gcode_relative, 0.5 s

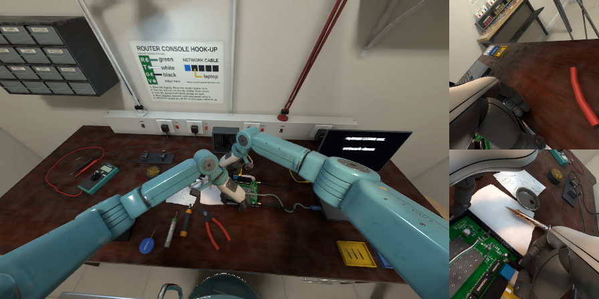R 543 -7 762, -3 -27 -96, 14 95 -27, 0, tips 15 37 106, 19 53 109, 5 40 64. L 403 -13 767, 0 1 -100, 30 96 1, 47, tips 17 -16 125, 21 -77 126, 4 -78 125. Base. Head 3 47. Camera 163 5 1325, 68 4 -73, 6 -100 0

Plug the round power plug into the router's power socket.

T2 G91 G1 X0.0 Y0.0 Z0.0 A0.0 B0.0 C0.0 S47.9
